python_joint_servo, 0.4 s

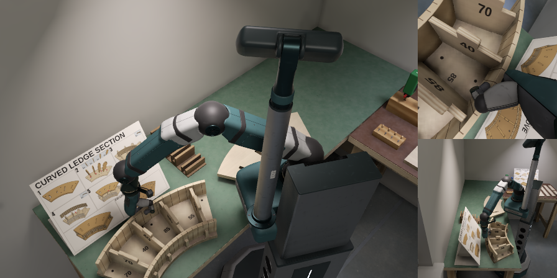R joints -79 52 83 48 -34, 162 509 49, 23 -60 -77, -32 70 -64, 0, tips 44 44 78, 20 34 75, 6 36 72. Torso joints 697. Base. Camera -665 476 1322, 65 -15 -75, -23 -97 0
arm.servo_j([-1.385, 0.915, 1.447, 0.833, -0.585])
arm.gripper.move(0.000)
arm.move_thumb(0.044, 0.044, 0.078)
arm.move_index(0.020, 0.034, 0.075)
arm.move_middle(0.006, 0.036, 0.072)
torso.move(0.697)
base.move(0.000, 0.000, 0.000)

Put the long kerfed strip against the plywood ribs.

arm.servo_j([-1.387, 0.920, 1.448, 0.836, -0.585])
arm.move_thumb(0.046, 0.049, 0.072)
arm.move_index(0.020, 0.035, 0.074)
arm.move_middle(0.005, 0.036, 0.072)
